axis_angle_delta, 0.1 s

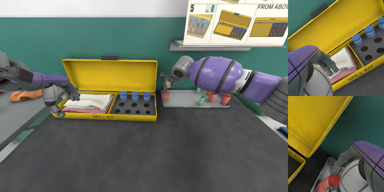R 683 -144 72, 1 0 -100, 100 1 1, 23, tips 16 27 124, 24 63 125, 6 66 125, -10 40 66. L 434 253 192, 0 0 -100, -100 1 0, 60, tips 15 -9 124, 21 -84 125, 4 -84 125, -13 -85 121. Base. Head 0 38. Camera 196 0 415, 79 0 -62, 0 -100 0

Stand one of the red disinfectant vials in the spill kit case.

right gripper: 1.6; thumb: -0.1 0.4 0.0; index: 0.0 -0.5 0.0; middle: 0.0 -0.4 0.0; ring: 0.0 0.0 0.0
left gripper: 6.0; thumb: 0.0 0.0 0.0; index: 0.0 0.0 0.0; middle: 0.0 0.0 0.0; ring: 0.0 0.0 0.0
